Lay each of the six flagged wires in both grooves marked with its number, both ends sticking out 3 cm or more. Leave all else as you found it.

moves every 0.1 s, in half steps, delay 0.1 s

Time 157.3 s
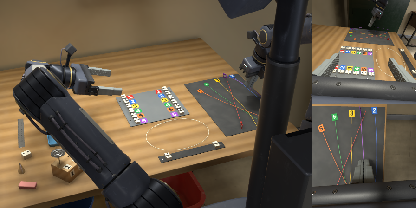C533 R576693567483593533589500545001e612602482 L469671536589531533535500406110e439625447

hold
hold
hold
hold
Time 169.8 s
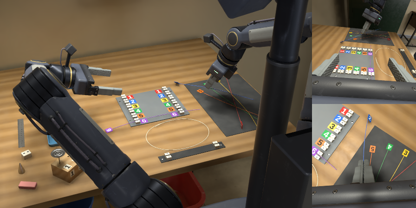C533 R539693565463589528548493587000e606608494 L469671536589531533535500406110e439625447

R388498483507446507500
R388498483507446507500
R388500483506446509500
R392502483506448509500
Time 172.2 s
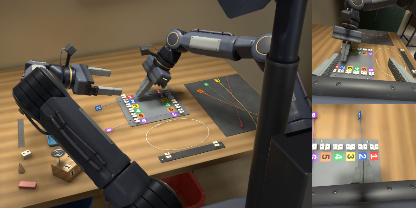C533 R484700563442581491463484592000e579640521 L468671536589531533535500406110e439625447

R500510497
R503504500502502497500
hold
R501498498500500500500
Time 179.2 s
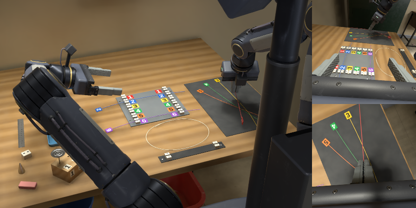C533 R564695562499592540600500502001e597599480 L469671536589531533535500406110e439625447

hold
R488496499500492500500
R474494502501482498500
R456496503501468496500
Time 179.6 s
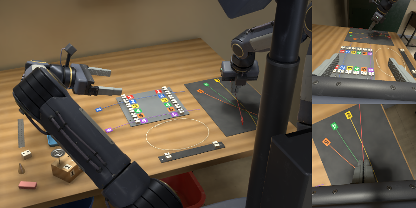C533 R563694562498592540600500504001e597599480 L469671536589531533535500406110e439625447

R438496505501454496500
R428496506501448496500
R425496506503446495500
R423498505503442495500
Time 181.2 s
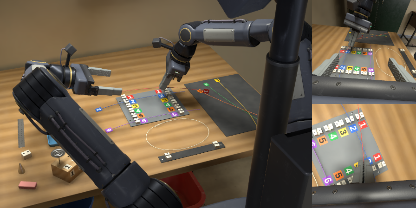C533 R504694566460590515500484599001e586622510 L468671536589531533535500406110e439625447

R453512501504462501500
R473514501503476502500
R484516501503488502500
R493514507500496503500
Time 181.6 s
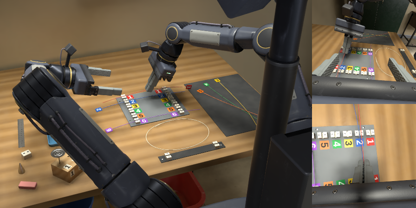C533 R492697566456590503468481593001e578631516 L468671536589531533535500406110e439625447

R494512513
R495510521
R495506521
R496504517
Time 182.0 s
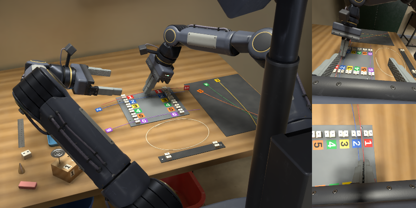C533 R490700569455589502466481592001e576636518 L468671536589531533535500406110e439625447

R496500512
R498500506
hold
hold
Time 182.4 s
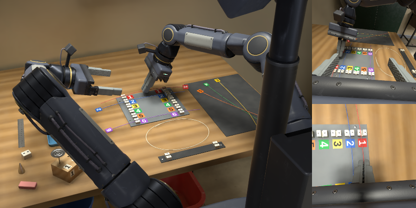C533 R489701572455589502467481592001e573638519 L468671536589531533535500406110e439625447

hold
hold
R500498503
R500500507500498503500
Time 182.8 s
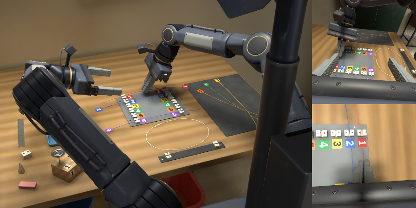C533 R489701572455589502467481592001e573638519 L468671536589531533535500406110e439625447

hold
R500500503
hold
hold
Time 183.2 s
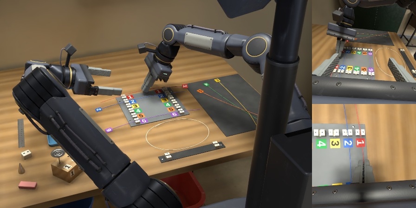C533 R488701574454589502466480592001e573640520 L468671536589531533535500406110e439625447

hold
hold
R502500497501502498500
R503502495500504497500
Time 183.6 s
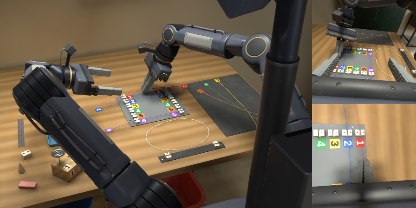C533 R488701574454589502466480592001e572640520 L468671536589531533535500406110e439625447

R502502497500504497500
R501504498501502498500
R501506498
R501504498
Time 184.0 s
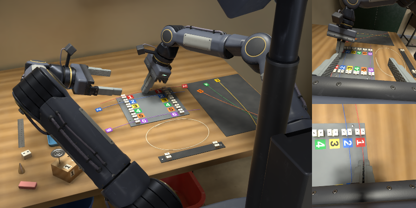C533 R488702573456590503468481593001e572639519 L468671536589531533535500406110e439625447

hold
hold
hold
hold
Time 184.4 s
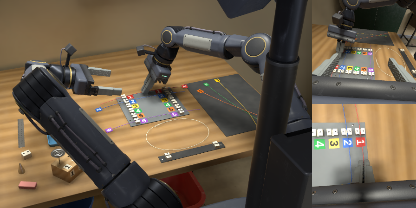C533 R488703573456590503468481593001e572639519 L468671536589531533535500406110e439625447

hold
hold
R501498498500500500515
hold
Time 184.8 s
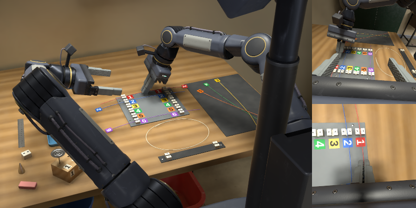C533 R488703573456590503468481593001e572639519 L468671536589531533535500406110e439625447

hold
hold
hold
hold
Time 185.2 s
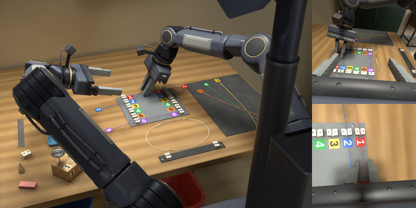C533 R488703573456590503468481593016e572639519 L468671536589531533535500406110e439625447

hold
hold
R504476498
R507456497500502500484
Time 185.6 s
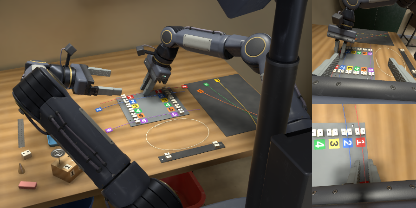C533 R488703573456590503468481593016e572639519 L468671536589531533535500406110e439625447

R519450494498508499500
R541460490497518498500
R570470483496530499500
R596476477493542500500
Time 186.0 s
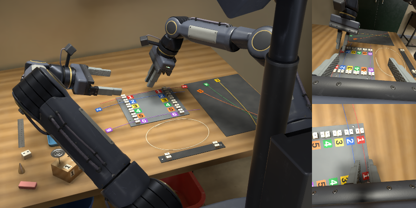C533 R494693572458590506477482596013e575633517 L468671536589531533535500406110e439625447

R614486473490550500500
R623494471489554502509
R625498471489556502500
R628500470489556502500
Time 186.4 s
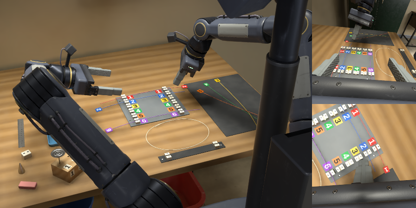C533 R519691567461591516515489598000e594617506 L468671536589531533535500406110e439625447

R627506469489554505500
R620512472491552506500
R602520476492544504500
R583524480493536503500
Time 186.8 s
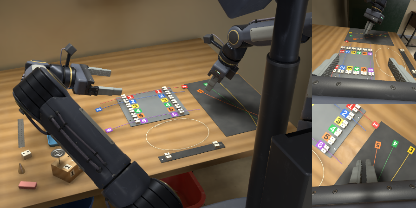C533 R545693561466591525552497585008e608607491 L469671536589531533535500406110e439625447

R559524485496526502500
R533518491499514502500
R515510496
R507502497
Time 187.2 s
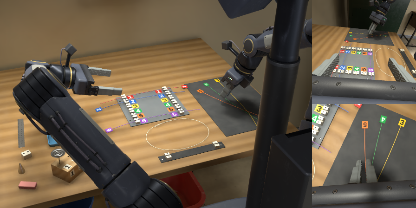C533 R556698559468591528566500575008e612604486 L469671536589531533535500406110e439625447

hold
hold
R500510500497502498500
R500522500496502495500
R500526500496502495500
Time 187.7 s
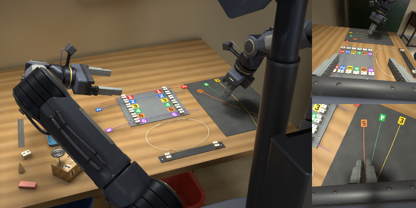C533 R556698559469591528566500575008e611605486 L469671536589531533535500406110e439625447

R500522500498502496500
R500516500
R501510498498500499500
hold
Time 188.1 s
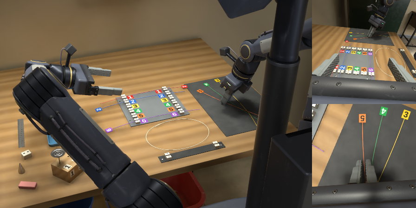C533 R556704559472593526567500574008e609606489 L469671536589531533535500406110e439625447

R501500498
hold
R501500498500500500497
hold
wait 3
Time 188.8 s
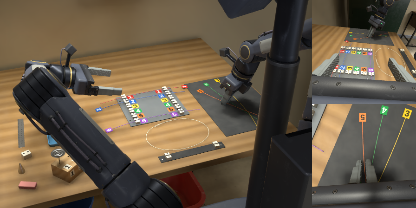C533 R556704559472593525567500574007e609606490 L469671536589531533535500406110e439625447

hold
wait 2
R500492500
R500484500
R500472500498500499500
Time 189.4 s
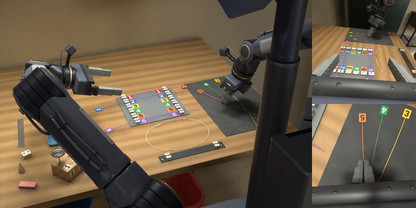C533 R556703559472593525567500574001e609606490 L469671536589531533535500406110e439625447

R501464498498500496500
R501462498495500494500
R500468497493500493500
R500480500
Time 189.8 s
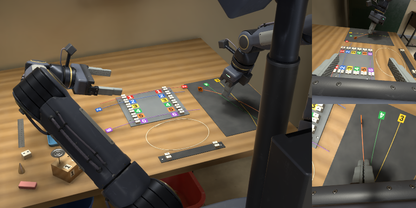C533 R556696559476594522567500574001e609605487 L469671536589531533535500406110e439625447

hold
R501498498
hold
hold
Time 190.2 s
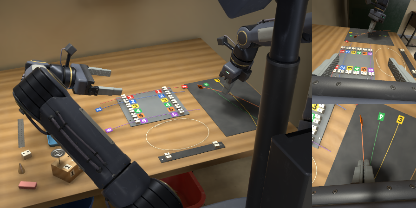C533 R556695559477595521567500574001e608604487 L469671536589531533535500406110e439625447

hold
hold
hold
hold
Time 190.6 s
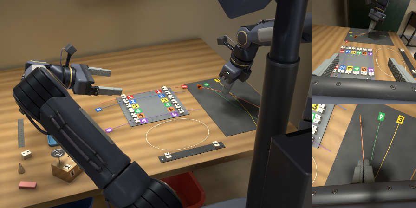C533 R556695559477595521567500574001e608604487 L469671536589531533535500406110e439625447

R498498499500498500500
R487490494500492500500
R469482488501486498500
R440480478503474500500
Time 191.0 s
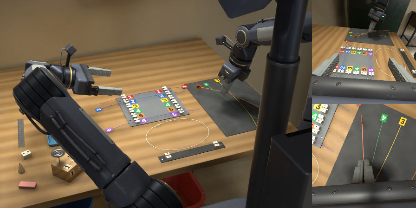C533 R555694559476595520565500576001e608604487 L469671536589531533535500406110e439625447

R414486469503460500500
R403492464503454500500
R397496462503452500500
R398500461503452500500
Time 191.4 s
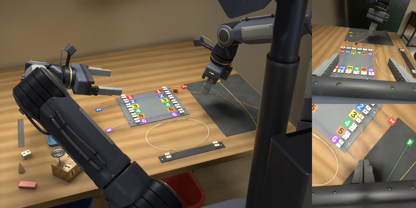C533 R536691552472595515540498592001e604605490 L469671536589531533535500406110e439625447

R397500459504452501500e463524540
R400500462504452501500
R400500462503452502500
R400502462503452502500
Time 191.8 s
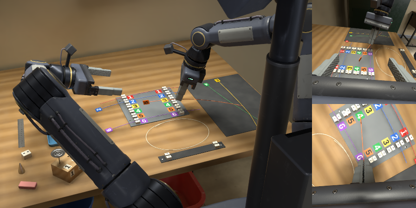C533 R514691544468595506505495600001e596610498 L469671536589531533535500406110e439625447

R404504462503454502500
R418510467503460502500
R437516475503470502500
R461522485502480501500
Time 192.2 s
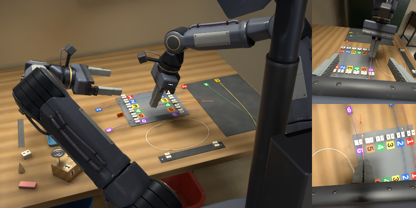C533 R495693536467594498473493596001e584616505 L468671536589531533535500406110e439625447

R479526492500490500500
R490522503499496502500
R494516513500498503500
R496508519
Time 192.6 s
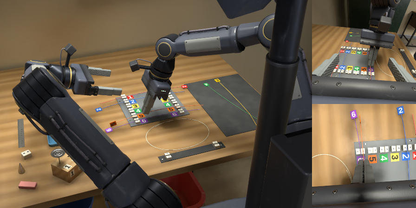C533 R490698536467594495466493594001e578620508 L468671536589531533535500406110e439625447

R495506521500498500500
R496504517500498500500
R497502515
hold
